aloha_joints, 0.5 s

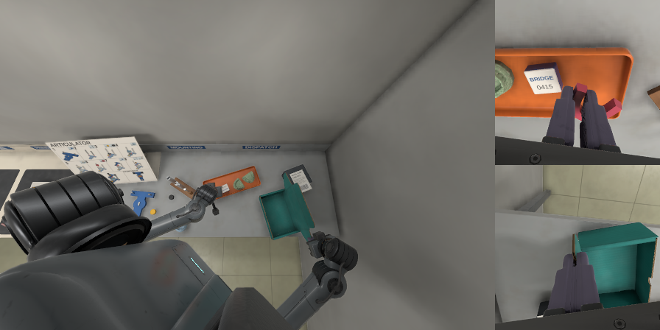R joints -16 -11 6 117 -21 -98 -48, 341 -198 185, 5 9 -99, -86 51 1, 2. L joints -37 12 -15 111 33 -62 37, 221 285 67, 19 21 -96, -74 67 0, 13. Torso joints 666. Base. Camera 201 37 952, 26 23 -94, 67 -74 0
[-0.645, 0.214, -0.269, 1.935, 0.569, -1.082, 0.654, 0.14, -0.286, -0.192, 0.105, 2.046, -0.364, -1.717, -0.831, 0.02, 0.666, 0.000, 0.000, 0.000]

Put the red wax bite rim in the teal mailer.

[-0.372, 0.440, -0.736, 2.025, 1.014, -1.298, 0.442, 0.12, -0.007, -0.198, 0.093, 1.771, -0.483, -1.769, -1.110, 0.03, 0.667, 0.000, 0.000, 0.000]
